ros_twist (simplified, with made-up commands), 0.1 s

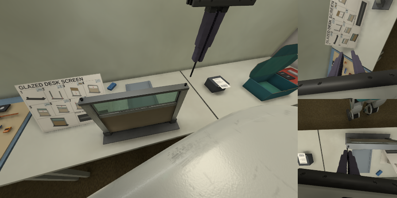R 330 -312 431, -1 -1 -100, 40 92 -1, 4. L 441 376 358, 64 -12 -76, -76 -20 -61, 27. Base. Head -28 50. Camera 138 -36 583, 57 -30 -77, -47 -88 0

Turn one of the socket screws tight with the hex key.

right_twist: {linear: {x: 0.008, y: 0.005, z: -0.067}, angular: {x: 0.03, y: -0.02, z: 0.03}}
right_gripper: {position: 0.000}
left_twist: {linear: {x: 0.000, y: 0.000, z: 0.000}, angular: {x: 0.00, y: 0.00, z: 0.00}}
left_gripper: {position: 0.027}
cmd_vel: {linear: {x: 0.000, y: 0.000}, angular: {z: 0.00}}
head: {pan: 0.00, tilt: 0.00}
